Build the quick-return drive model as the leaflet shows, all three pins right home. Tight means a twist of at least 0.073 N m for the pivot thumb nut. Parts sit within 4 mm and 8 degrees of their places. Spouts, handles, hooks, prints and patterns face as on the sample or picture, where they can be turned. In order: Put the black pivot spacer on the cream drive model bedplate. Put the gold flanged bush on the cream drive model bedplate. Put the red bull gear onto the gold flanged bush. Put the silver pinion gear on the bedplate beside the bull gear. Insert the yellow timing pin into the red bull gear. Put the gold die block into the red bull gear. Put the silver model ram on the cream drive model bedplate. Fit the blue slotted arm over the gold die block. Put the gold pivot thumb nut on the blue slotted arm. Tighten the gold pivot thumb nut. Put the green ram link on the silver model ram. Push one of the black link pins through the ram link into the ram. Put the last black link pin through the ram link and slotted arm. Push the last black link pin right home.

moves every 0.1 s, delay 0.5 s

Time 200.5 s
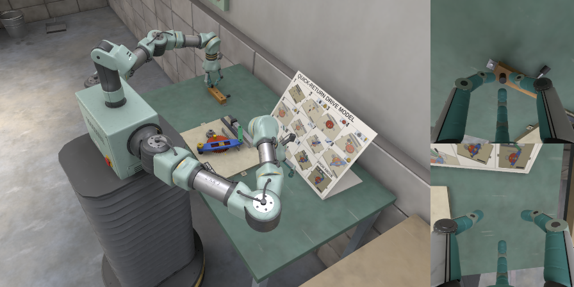C544 R554730450533594506499507400075t500454647i539523646m461522646e527685377 L493752626500600500600500496028t500522647i519489647m481489647e431679596

Lt500494500i495503500m505503500
Lt500494500i495503500m505503500
Lt500494500i495503500m505503500
Lt500500499i499500500m505503500
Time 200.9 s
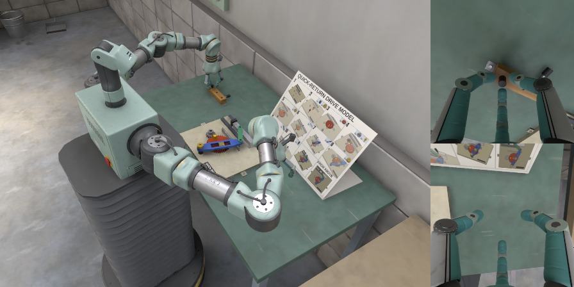C544 R554730450533594506499507400075t500454647i539523646m461522646e527685377 L493755626500600500600500496027t500521647i519489647m481489647e431680596

Lt500497498i497502498m503501498
Lt500493497i493504496m506503496
hold
Lm506504497
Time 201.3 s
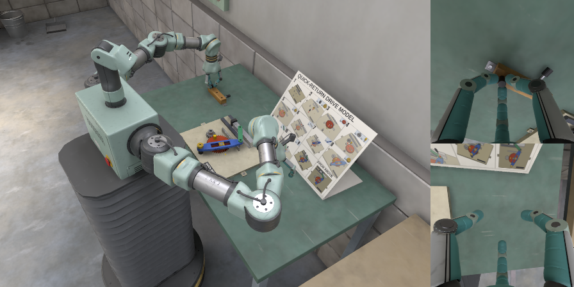C544 R554730450533594506499507400075t500454647i539523646m461522646e527685377 L493755626500600500600500496014t500514647i514492647m487493647e431680596

Li493505496
hold
hold
hold
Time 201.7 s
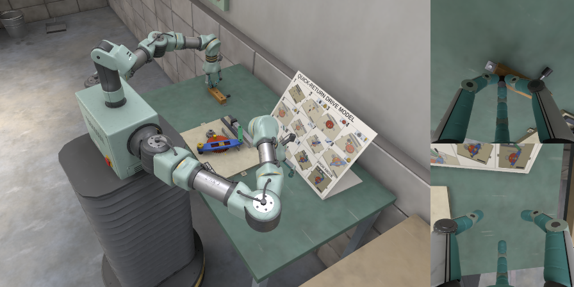C544 R554730450533594506499507400075t500454647i539523646m461522646e527685377 L493755626500600500600500496011t500513647i513493647m489493647e431680596

hold
L497499499
hold
hold
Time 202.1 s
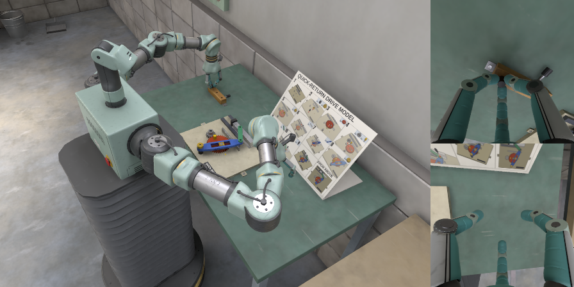C544 R554730450533594506499507400075t500454647i539523646m461522646e527685377 L493755626500600500600500496011t500513647i513492647m489493647e431680596

hold
L498486499t500493497i491505496m507505496
L498472499t500492496i490505495m508505495
L499456497500501500500
L501452491500502500500t500494497i494504497m506504497
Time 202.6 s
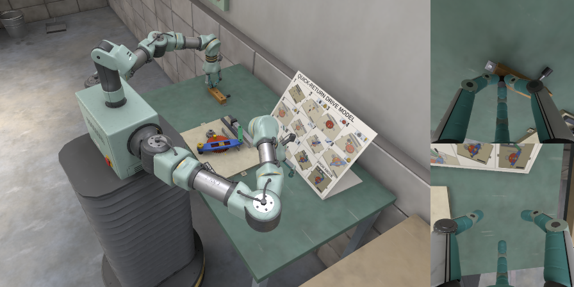C544 R554730450533594506499507400075t500454647i539523646m461522646e527685377 L493755626500600500600500496010t500513647i513493647m489494647e431680596

L506459479500504500500i494505497
L511472466500505500500
L516485453500508500500
L519493446500509500500
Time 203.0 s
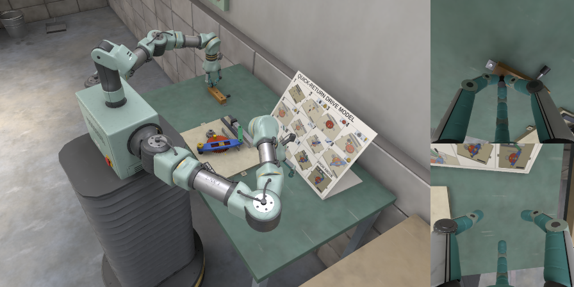C544 R554730450533594506499507400075t500454647i539523646m461522646e527685377 L493751626500600500600500496010t500513647i512493647m489494647e430678596

L520497441500510500500
L520498440499510500500
L520499440499510500500
L521499441499510500500
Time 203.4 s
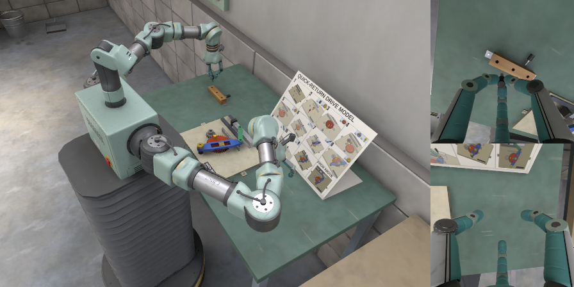C544 R554730450533594506499507400075t500454647i539523646m461522646e527685377 L495738622500600500600500493010t500512647i513492647m489493647e429668596

L521499441500510500500
L520499441500510500500
L520499441500510500500
L520499441499510500500
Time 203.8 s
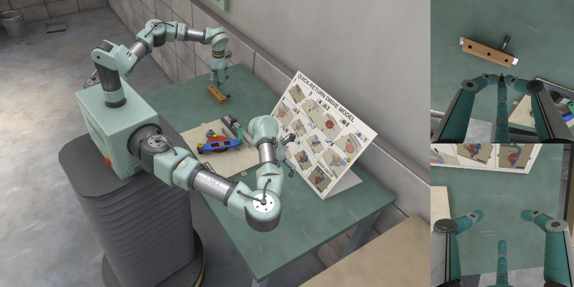C544 R554730450533594506499507400075t500454647i539523646m461522646e527685377 L502736603500600501598500482010t500512647i513492647m489493647e433665593

L520499441499510500500
L520499441499510499500
L521498442500510499500
L520499444500509500500
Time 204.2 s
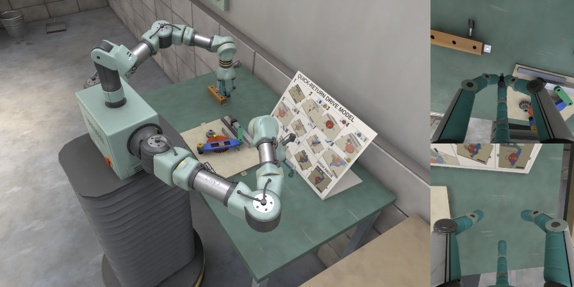C544 R554730450533594506499507400075t500454647i539523646m461522646e527685377 L511736579500600500595501469010t500512647i513492647m489493647e441664587

L516503453500508500500
L511508463499506500500
L506513478
L503515489499502499500
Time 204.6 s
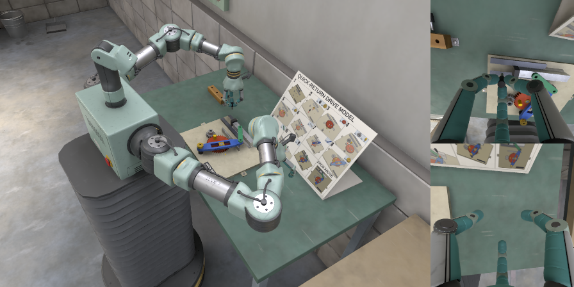C544 R554730450533594506499507400075t500454647i539523646m461522646e527685377 L518736558499600500590500457010t500512647i513492647m489493647e452664578

L500512496500501499500
hold
hold
hold
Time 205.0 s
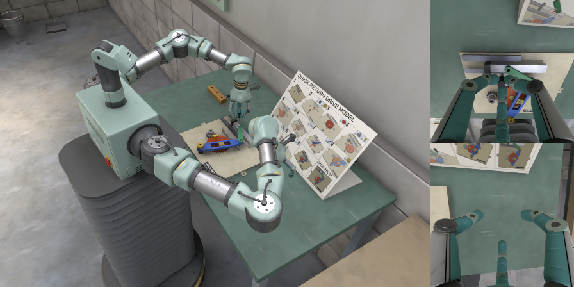C544 R554730450533594506499507400075t500454647i539523646m461522646e527685378 L525737540499600500585501448010t500512647i513492647m489493647e461665567

hold
hold
hold
hold
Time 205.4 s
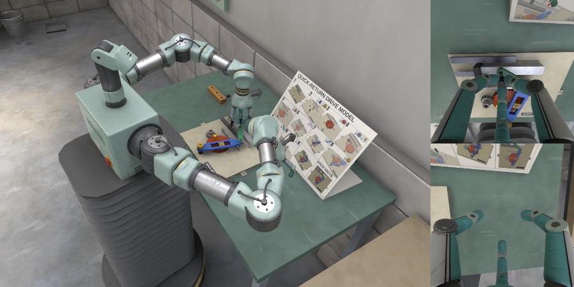C544 R554730450533594506499507400075t500454647i539523646m461522646e527685378 L526742537500600500585500447010t500512647i513492647m489493647e462668565

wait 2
L498502501i492506496m508504496
L498505502500500501500t500490495i488509493m512507493
L498508502t500489494i486510491m514508491
L498508501
L499507500m513508492
L499506500i486509492
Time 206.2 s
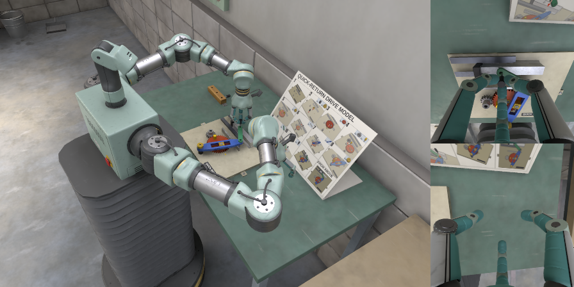C544 R554730450533594506499507400075t500454647i539523646m461522646e527685378 L526742537500600500585500447010t500512647i513492647m489493647e462668565

L498504500
hold
Lt501488494i485509491
Lt501487494i483510490m515509491
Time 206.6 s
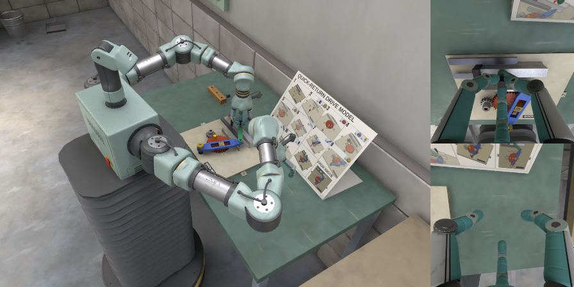C544 R554730450533594506499507400075t500454647i539523646m461522646e527685378 L526745538499600500585501447009t500512647i513493647m490494646e463670565

Lt501485492i481511488m517510489
Lt501482490i477514484m521512485
L498502500t501475484i469518475m529517476
L498505500t501474483i468519473m530518474
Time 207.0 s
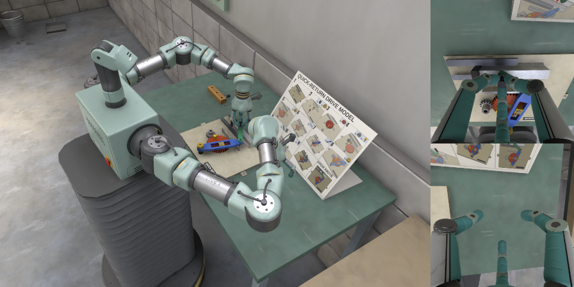C544 R554730450533594506499507400075t500454647i539523646m461522646e527685378 L526746538499600500585501447009t500512647i513493647m490494646e463671565

L498507500t501474483
L498508500t501474483
L498508500
L498509500
L498510500
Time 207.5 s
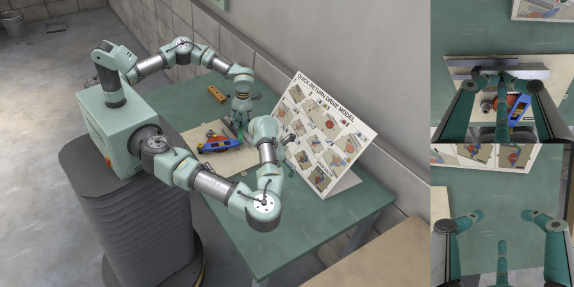C544 R554730450533594506499507400075t500454647i539523646m461522646e527685378 L526747538499600500585501447008t500512646i512493646m490494646e463671565

L498510500
L498511500500500500500
hold
hold
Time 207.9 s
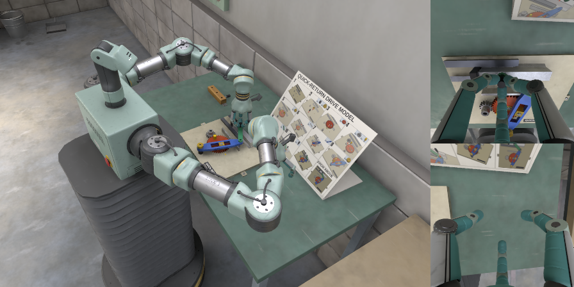C544 R554730450533594506499507400075t500454647i539523646m461522646e527685378 L526748538499600500585501447008t500511646i512493646m490494645e463672565

hold
L498504500
L498499500t500480488i475515482m524514482
L498498500t500493496i490505495m509505495
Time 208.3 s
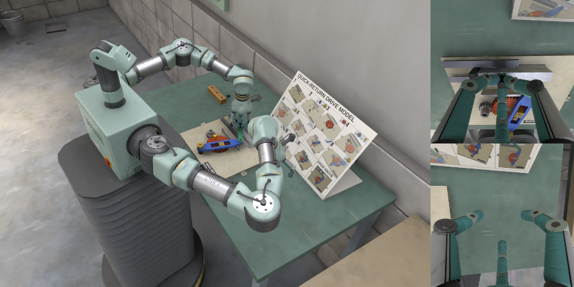C544 R554730450533594506499507400075t500454647i539523646m461522646e527685378 L526749538500600500585500447008t500511646i512493646m490494645e463673565

Lt500501500i501500500m499500500
Lt500502500i501499500m499499500
L498499500t500503500i502499500m498499500
Lt500503500i502499500m498499500
hold
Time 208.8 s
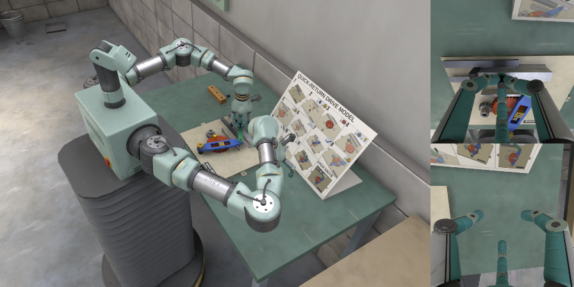C544 R554730450533594506499507400075t500454647i539523646m461522646e527685378 L526749538499600500585501447008t500511646i512493646m490494645e463673565

hold
Lt500502500m498499500
Lt500502500m498499500
Lt500502500i501500500m498499500
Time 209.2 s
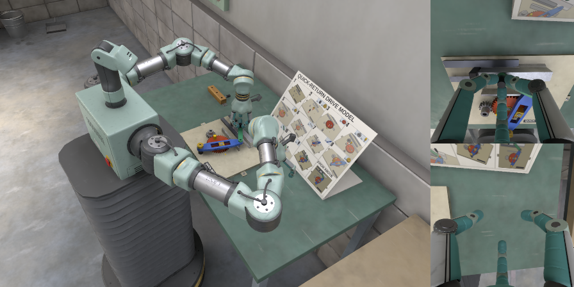C544 R554730450533594506499507400075t500454647i539523646m461522646e527685378 L526749538499600500585501447013t500514646i514492646m488492646e463672565

hold
Lt500501500
Lm499500500
hold
hold
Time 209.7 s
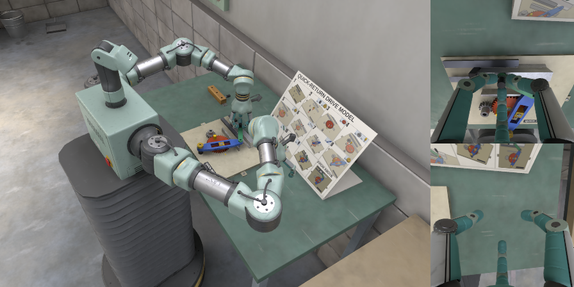C544 R554730450533594506499507400075t500454647i539523646m461522646e527685378 L526749538499600500585501447019t500518646i516491646m485491646e463672565

L498485500
L498471500
L498462500
L498465500500496500500t500503500i502498500m497499500
L498477500500477500500
L499488500500455500500
L499497501500440500500
L498499501501434500500
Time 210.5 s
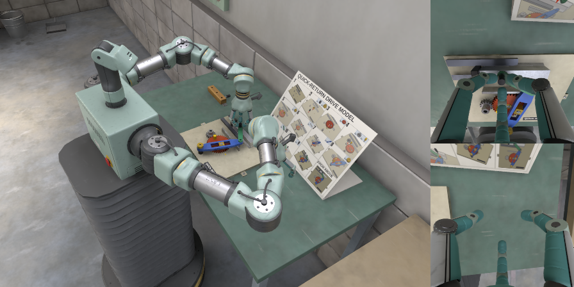C544 R554730450533594506499507400075t500454647i539523646m461522646e527685378 L526745538499600500585501447021t500518646i516491646m484491646e463670565

L498499500501433500500
L498499499501432500500
L498499500500432500500
L498499500500432500500
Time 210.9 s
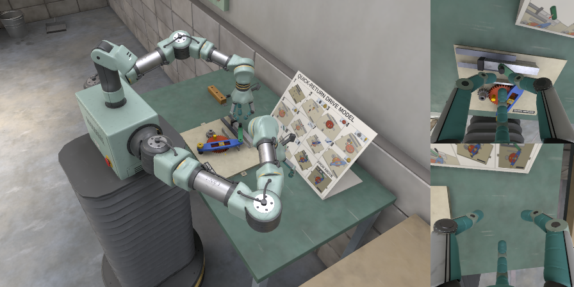C544 R554730450533594506499507400075t500454647i539523646m461522646e527685378 L526736538499600500595501468026t500521646i518489646m482490646e462664565

L498499501500433500500
L498499500501433500500
L498498500501432500500
L498498500501432500500
